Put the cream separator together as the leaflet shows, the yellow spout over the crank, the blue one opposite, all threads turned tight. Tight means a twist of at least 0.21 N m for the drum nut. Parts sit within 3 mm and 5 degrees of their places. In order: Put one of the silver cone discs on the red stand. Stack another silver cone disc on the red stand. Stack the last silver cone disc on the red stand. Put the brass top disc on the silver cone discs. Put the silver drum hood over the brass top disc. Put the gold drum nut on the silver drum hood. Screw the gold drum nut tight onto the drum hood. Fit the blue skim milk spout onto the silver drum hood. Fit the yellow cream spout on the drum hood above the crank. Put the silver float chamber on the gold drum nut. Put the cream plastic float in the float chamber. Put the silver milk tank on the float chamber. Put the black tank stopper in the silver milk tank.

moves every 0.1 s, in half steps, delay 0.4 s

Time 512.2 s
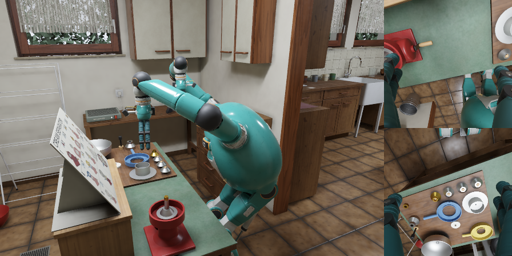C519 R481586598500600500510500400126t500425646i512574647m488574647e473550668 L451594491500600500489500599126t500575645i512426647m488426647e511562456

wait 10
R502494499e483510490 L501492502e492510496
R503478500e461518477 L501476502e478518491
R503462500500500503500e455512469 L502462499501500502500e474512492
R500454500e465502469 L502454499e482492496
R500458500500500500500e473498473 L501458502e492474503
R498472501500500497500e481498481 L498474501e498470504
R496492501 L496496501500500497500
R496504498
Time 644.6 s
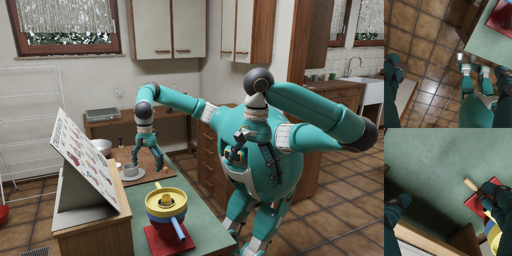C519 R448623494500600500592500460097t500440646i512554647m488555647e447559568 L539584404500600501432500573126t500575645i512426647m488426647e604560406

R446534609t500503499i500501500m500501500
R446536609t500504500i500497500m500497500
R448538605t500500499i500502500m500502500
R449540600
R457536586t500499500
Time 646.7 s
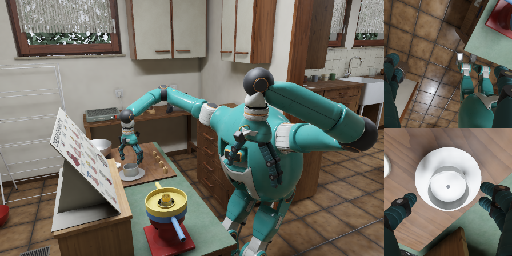C519 R415648557501600500592499460089t500447646i512552647m488552647e456571616 L539584404500600500432500573126t500575645i512426647m488426647e604560406

hold
R500504500
hold
hold
R500498500t500505500i500497500m500496500
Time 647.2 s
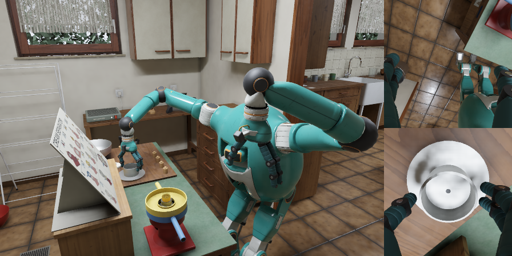C519 R415657556501600500592499460089t500447646i512552647m488552647e454572613 L539584404500600500432500573126t500575645i512426647m488426647e604560406

Rt500513500i500489500m500488500
R499498498
Ri500490500m500490500
Rt500494500i500500499m500499500
Rt500501500i500496500m500495500
Rt500510499i500492499m500490499
Rt500517499i500487499m500486499
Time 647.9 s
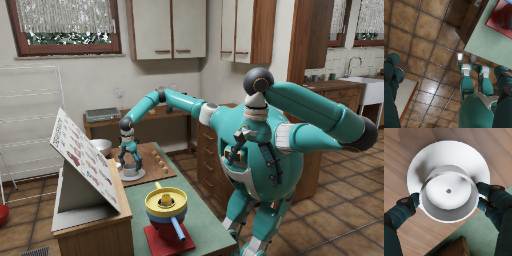C519 R415657555501600500592499460073t500455646i512545647m488545647e453572613 L539584404500600500432500573126t500575645i512426647m488426647e604560406

hold
Rt500519498i500484498m500483498
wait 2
R504486495
R509468488
R518454474500500503500
R531446457
R545440437500500500500
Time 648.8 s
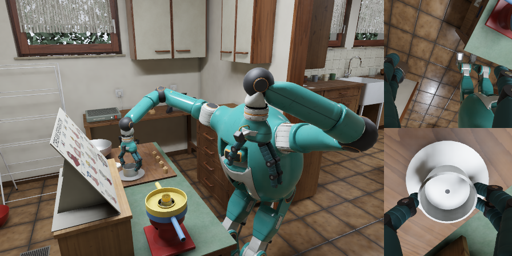C519 R415657555501600500592500460070t500454646i512541646m488542647e453572613 L539584404500600500432500573126t500575645i512426647m488426647e604560406

R555434420
R561434411
R562436409e481470437
R564438408
R564436408
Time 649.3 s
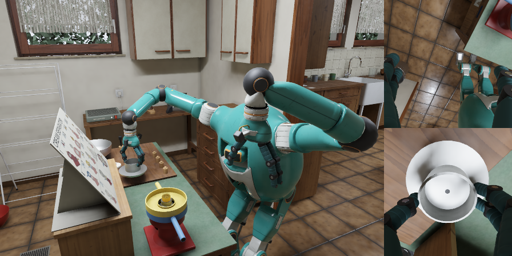C519 R421645546499600500592501460070t500454646i512541646m488542647e453570611 L539584404500600500432500573126t500575645i512426647m488426647e604560406

R562438409
R562438409e494466415
R561438408e502460409
R563438407e507462405
R563444404e514466401
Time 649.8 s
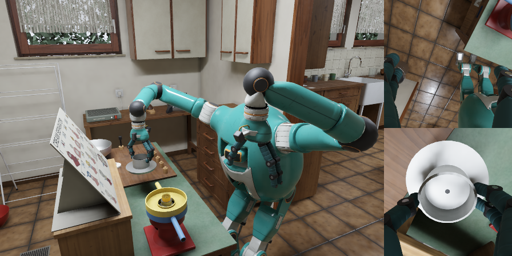C519 R438627521499600500592501460070t500454646i512541646m488542647e448563594 L539584404500600500432500573126t500575645i512426647m488426647e604559406

R561450401e520470396
R557458396e527478391
R554464391e535480390
R549480387e543488386
R545490385500500500500e548504386
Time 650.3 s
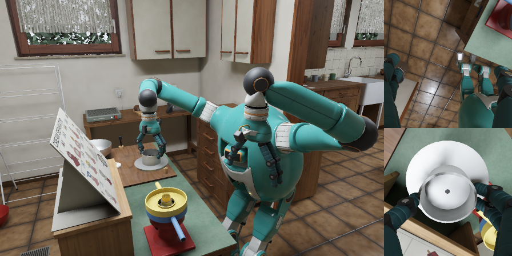C519 R454611495499600500592501460070t500454646i512541646m488542647e449553569 L539584404500600500432500573126t500575645i512426647m488426647e604559406

R536508387e550520389
R527522391e553528397
R519530407e550530413
R510532426e543532431
R504528448e532528452
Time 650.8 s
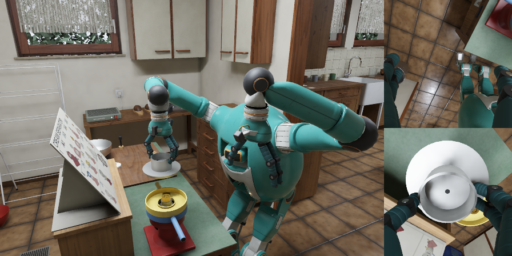C519 R468603465500600501591500460070t500454646i512541646m488542647e460550539 L539584404500600500432500573126t500575645i512426647m488426647e604560406

R500518466e521518472
R498510484
R499502496
R500500500
hold
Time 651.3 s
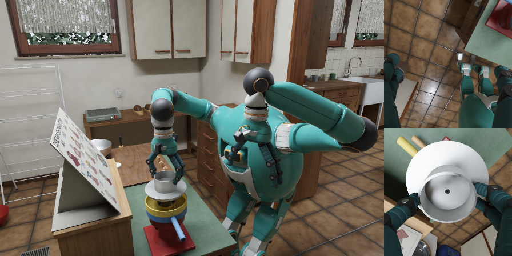C519 R473610442500600501592500460070t500454646i512541646m488542647e472558516 L539584404500600500432500573126t500575645i512426647m488426647e604560406

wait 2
R500502500
R501506502499500498500
R501510502
R501510502497500500500
R500510500
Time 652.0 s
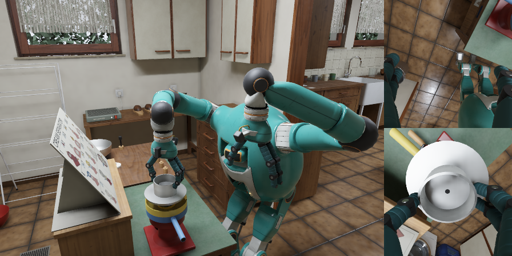C519 R473612440500600500591500460070t500454646i512541646m488542647e474559514 L539584404500600500432500573126t500575645i512426647m488426647e604559406

R498510501
R501512502
R501512502
R500510500
R500510500
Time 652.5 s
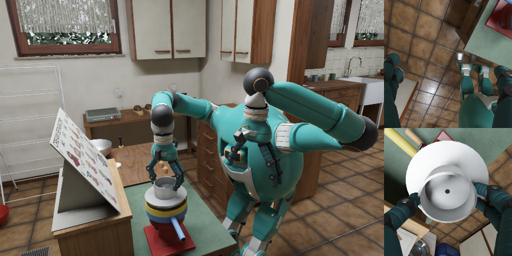C519 R473614440500600499591499460070t500454646i512541646m488542647e472560516 L539584404500600500432500573126t500575645i512426647m488426647e604559406

R500510500
R500506500
R500502500
hold
hold
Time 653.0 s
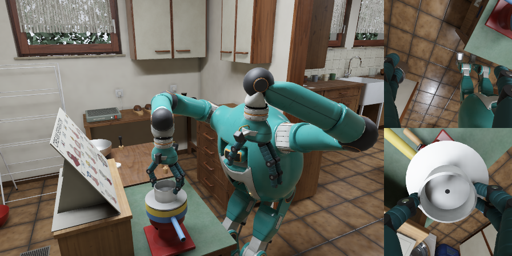C519 R473618441500600499592499460070t500454646i512541646m488542647e471561516 L539584404500600500432500573126t500575645i512426647m488426647e604559406

Rt500511499i500491499m500490499
Rt500502500i500498500m500498500
Rt500499500i500501500m500501500
Rt500498500i500503500m500503500
Rt500497500i500504500m500504500
Rt500494500i500508500m500508500
Rt500493500i500509500m500508500
Rt500496500
Rt500499500
Ri500501500
hold
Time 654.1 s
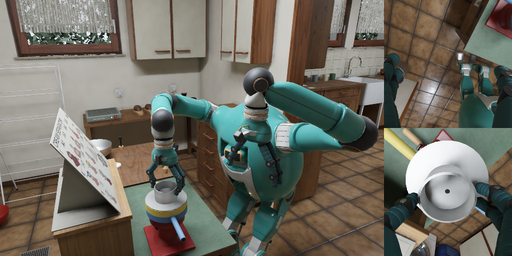C519 R473618441500600499591499460079t500450646i512546647m488546647e470561516 L539584404500600500432500573126t500575645i512426647m488426647e604559406

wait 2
R500498500
R500496500
R500494500
R500488500
R500474500
R502460499503500500500
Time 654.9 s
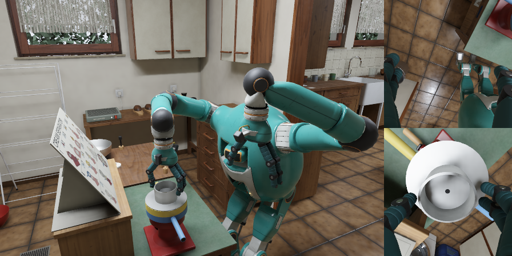C519 R473618441500600499591499460089t500447646i512552647m488552647e470561516 L539584404500600500432500573126t500575645i512426647m488426647e604559406

R502456499
R500466500e516482495
R498482501
hold
hold
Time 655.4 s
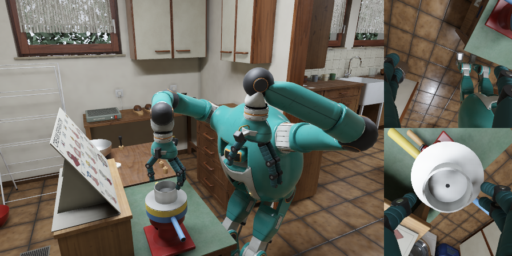C519 R473611441500600500592500460089t500447646i512552647m488552647e472560515 L539584404500600500432500573126t500575645i512426647m488426647e604559406

hold
B499499502
B497495509
B495488521
B492481533
B488475543
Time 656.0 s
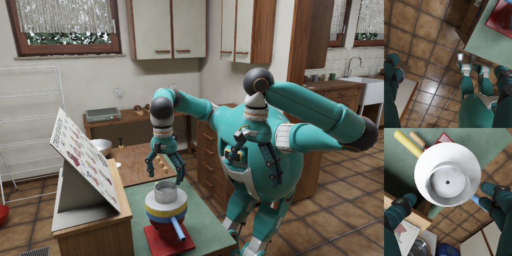C519 R473608441500600500591500460089t500447646i512552647m488552647e474557515 L539584404500600500432500573126t500575645i512426647m488426647e604559406

B486471551
B485467558
B485465561
B485465561
B485467559
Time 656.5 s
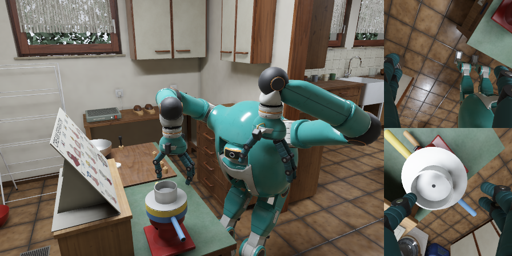C519 R482608440500600500595500470089t500447646i512552647m488552647e475557514 L551584410500600501424500565126t500575645i512426647m488426647e614559418

B486469554
R502500499 B488473546
B491479537
B493486526
B496493514
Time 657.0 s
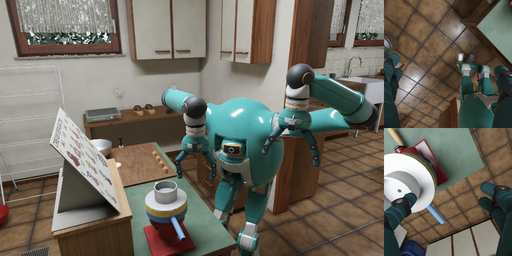C519 R501608442500600500600500492089t500447646i512552647m488552647e477557512 L575584429500600500411500546126t500575645i512426647m488426647e634560449

hold
hold
hold
hold
hold
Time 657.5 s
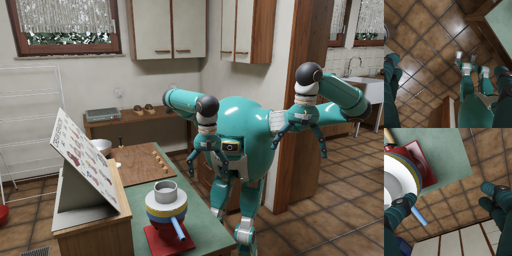C519 R509608444500600500600500503089t500447646i512552647m488552647e478557511 L584584439500600500407500537126t500575645i512426647m488426647e642560468

hold
hold
R490504510t500505500i500496500m500496500
R478508524t500512500i500488500m500489500
R462514543i500488500m500489500
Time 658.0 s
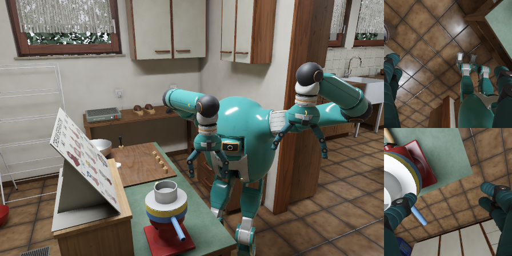C519 R509608444500600500600500502089t500447646i512552647m488552647e478557511 L584584438500600500407500537126t500575645i512426647m488426647e642559468

R450518557t500508500i500488500m500488500
R434524573500502500500t500504500i500488500m500488500e404486555
R424528583t500503500i500488500m500488500e399488569
R418530590502502499500t500506500i500488500m500488500e401496575
R417530593t500511500i500488500m500488500e408504580
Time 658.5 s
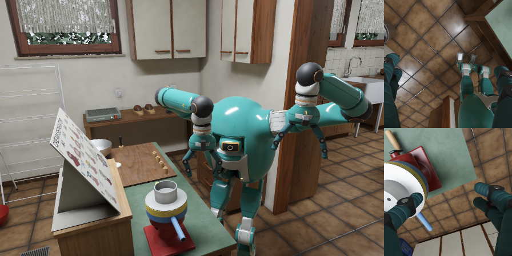C519 R503610450500600500600500502069t500457646i512542647m488543647e470556514 L584584438500600500407500537126t500575645i512426647m488426647e642559468

R417532593t500512500i500488500m500487500e415508587
R417532593503502500500t500512500i500495500m500494500e423510594
R419530592t500513500i500495500m500494500e432512597
R417530593500502500500t500503499i500497499m500497499e440518601
R417532593t500507498i500491498m500491498e448520608
